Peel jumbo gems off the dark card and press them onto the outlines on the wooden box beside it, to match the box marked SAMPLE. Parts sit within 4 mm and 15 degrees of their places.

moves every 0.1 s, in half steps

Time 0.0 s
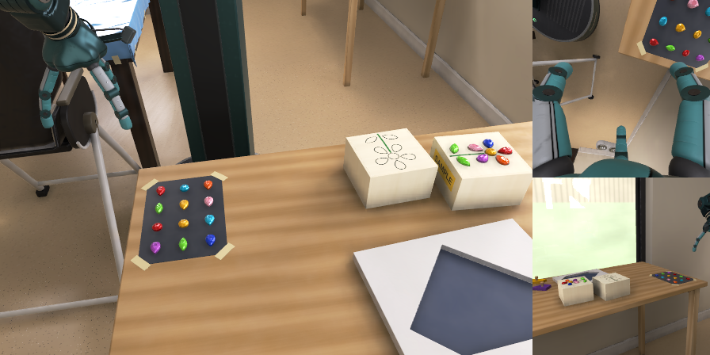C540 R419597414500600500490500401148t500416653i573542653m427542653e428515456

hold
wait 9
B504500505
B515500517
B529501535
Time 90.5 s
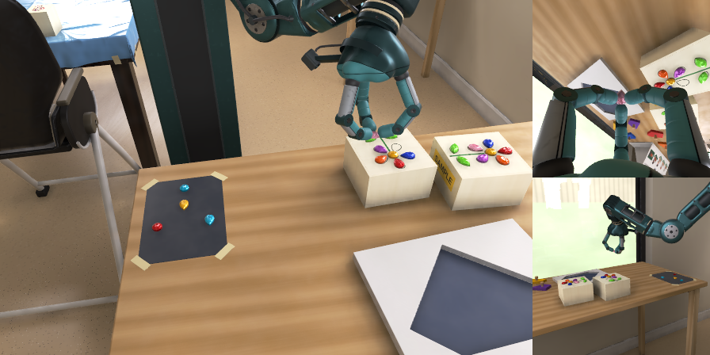C540 R539595382506597477576511564013t500485636i513507636m487507637e501567443

R540516586518412532500i496496496m504496496
R538520577517408527500i496496496m504496496
R536522566515404521500i496496497m504496497
R538528552512400518500i495495496m505496496
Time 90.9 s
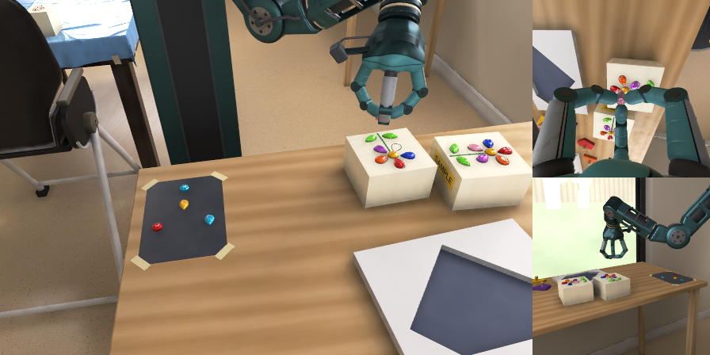C540 R547599398497599489519511598013t500485636i513507636m487507636e501572452

R537532539509400514500i495495496m505496496
R537538526505406509500i495495496m505496496
R534542516504420505500i495495496m505496496
R523544509501446502500i495495496m505496496
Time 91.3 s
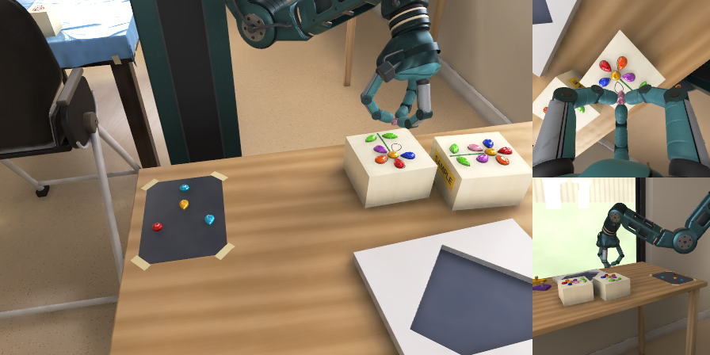C540 R555606405495599491454506589013t500485636i513507636m487507636e497576455

R511538504502470499500i495495496m505495496
R504524502i495495496m504495496
R502508499i495495496m504495496
R500502500500500500500i495495496m504495496
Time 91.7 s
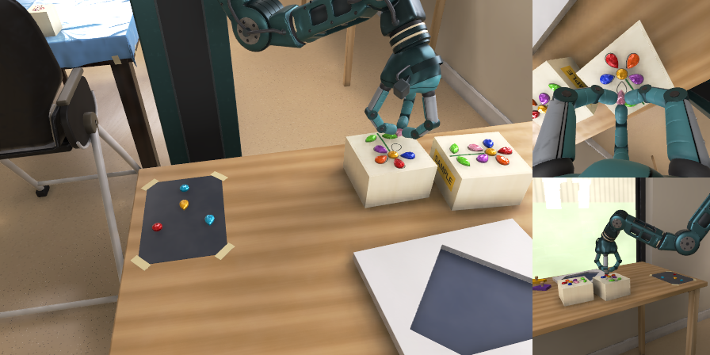C540 R557612405496599491443506582013t500485636i513507636m487507636e494577456

R497500500i495495496m504495496
Ri495495496m504495496
R499500498i495495496m504495496
R500510500i495495496m504495496
R500520500i495495496m504495496
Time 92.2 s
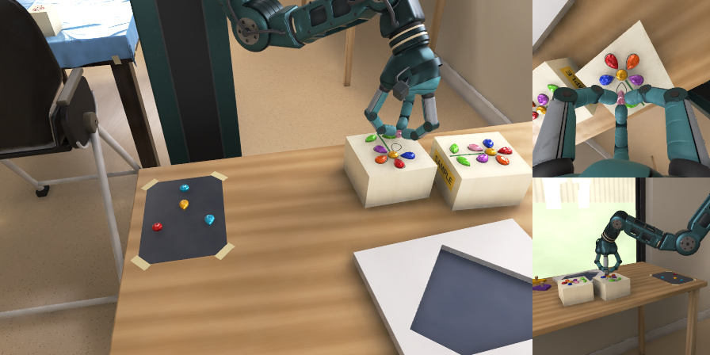C540 R556613405496599491443505582013t500485636i513507636m487507636e494577456

R498528501i495495496m504495496
R498528501499502498500i495495496m504495496
R498524501i495495496m504495496
R500518500i495495496m504495497
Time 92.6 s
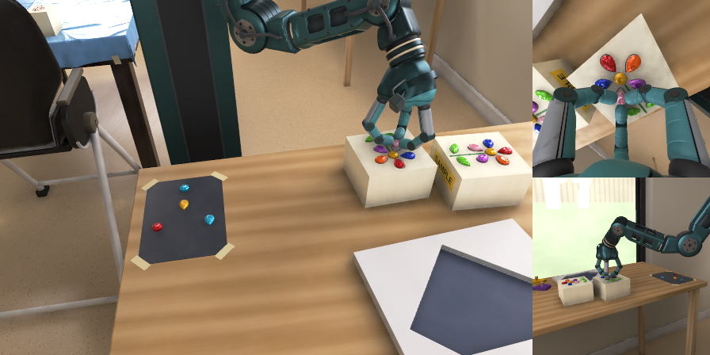C540 R556618405496599490443506582013t500485636i513507636m487507636e493578457

R500512500i495495496m504495497
R500508500t500503498i497496498m503497498
R500504500t500501499i499499499m501499499
Rt500499500i501500500m499500500
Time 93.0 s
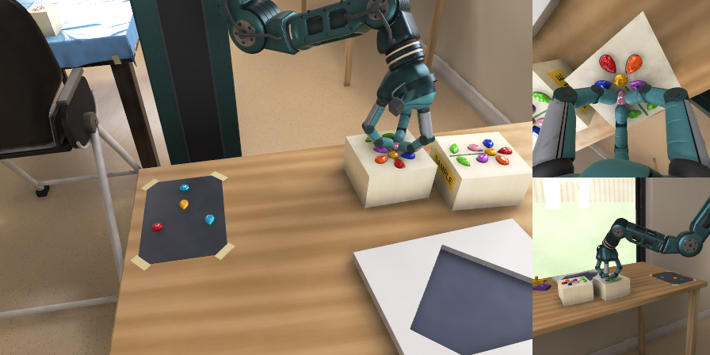C540 R556619405497599490443506582013t500485636i513507636m487507636e492579457

Rt500498500i501501500m499501500
Rt500498500i502501500m498501500
Rt500498500m498501500
Ri502501501m498501501
R500500500i502501501m498501501
R500498500i503501501m498501501
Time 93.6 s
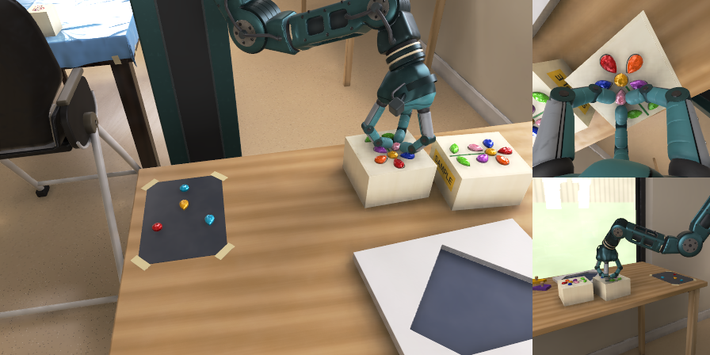C540 R556619405496599490443506582017t500482636i514508636m486508636e492579457

R500492500m498501501
R499488498502500499500t500503501i499499501m501499501
R499488496510500497500t500505500i496498500m504498500
R498492494519500492500t500505500
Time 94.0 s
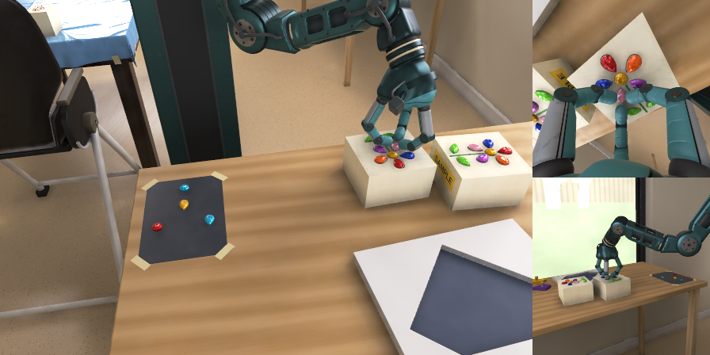C540 R556618405498600495444503582013t500486636i514508637m487508637e493578456

R499496496516500494500t500505500i495497500m505497500
R499500498i496498500m504498500
R500504500t500501499i497498498m503498498
R500508500t500501500i498499500m502499500
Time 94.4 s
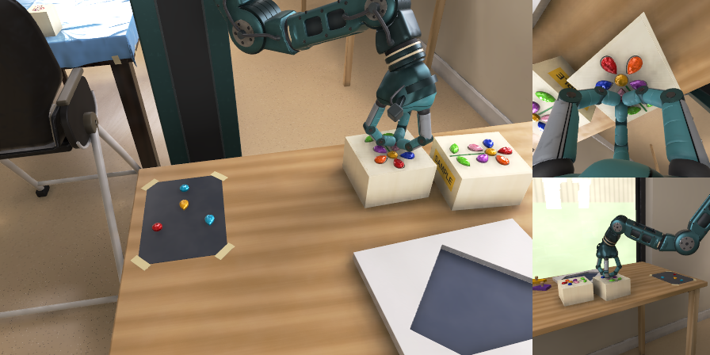C540 R556618405500600500443500582005t500489636i509505636m491505636e493578454

R500512500t500501499i498499499m502499499
R500516500t500503499i496498498m504498498
Rt500501500i499500500m501500500
Rt500502499i498499499m502499499
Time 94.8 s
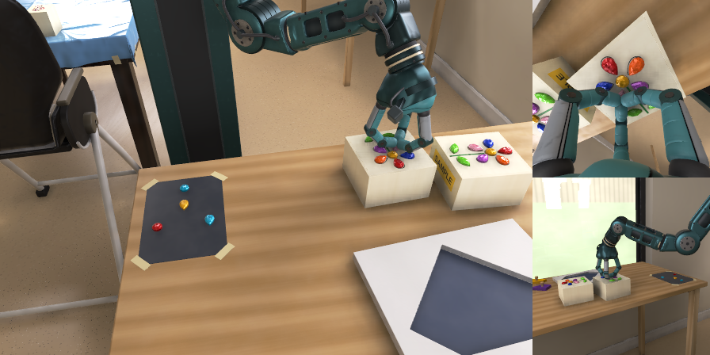C540 R556619405501600499444501583001t500491635i508505635m492504635e493578454

Rt500503498i495497497m505497497
hold
hold
R497500503
R497488503t500502500i497498499m503498499
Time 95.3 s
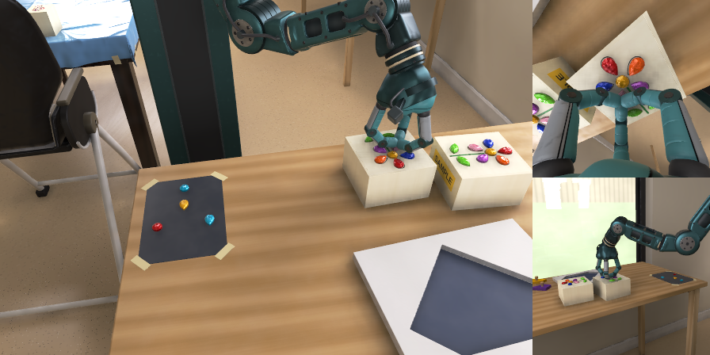C540 R556619405500600500444500583000t500491634i507504634m494504634e493578454

R498470501t500496502i503502502m497502503
R500452500t500481508i516509508m484509508
R501432504t500478508i525514509m475515510
R502418509t500476507i523513508m477513508
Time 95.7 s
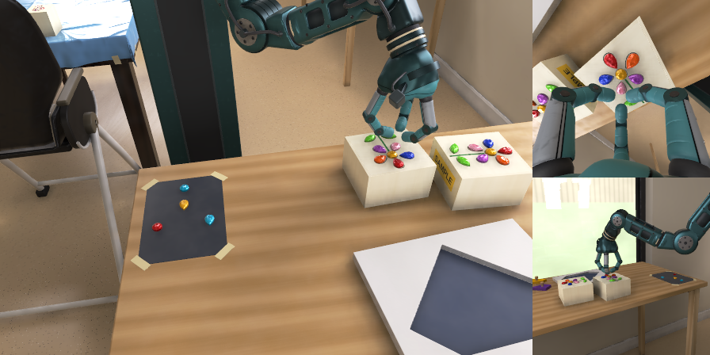C540 R556610405500600500444500583027t500477641i519511641m482511641e494576453

R505418519
R506432529
R505458535
R504482530
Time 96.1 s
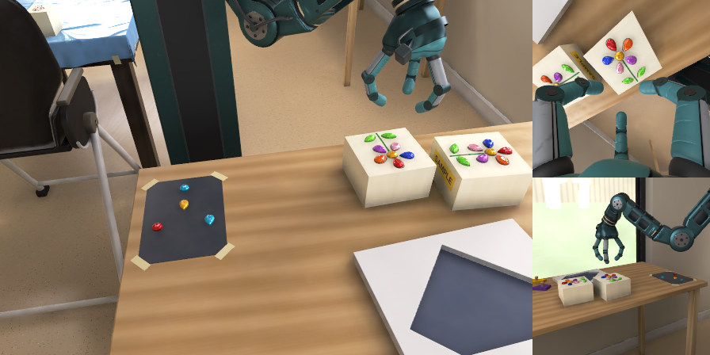C540 R557596410500600499444500583058t500463644i533519645m468519645e499574453

R502496519
Rt500499500
hold
hold
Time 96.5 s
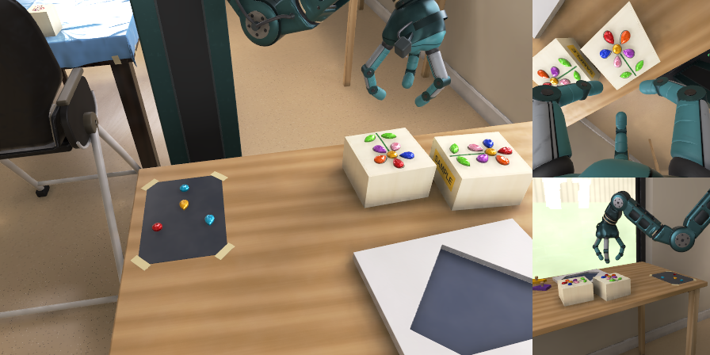C540 R557596413500600500444500583059t500462644i533519645m468519645e499574454

hold
hold
hold
hold
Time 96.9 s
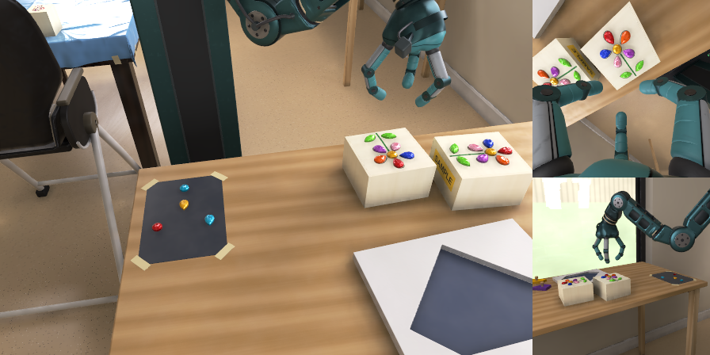C540 R557596413500600500444500583059t500462644i533519645m468519645e499574454

hold
hold
hold
hold
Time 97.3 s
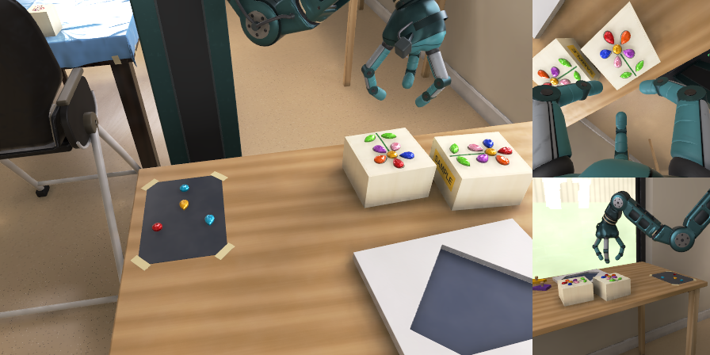C540 R557596413500600500444500583059t500462644i533519645m468519645e499574454

done
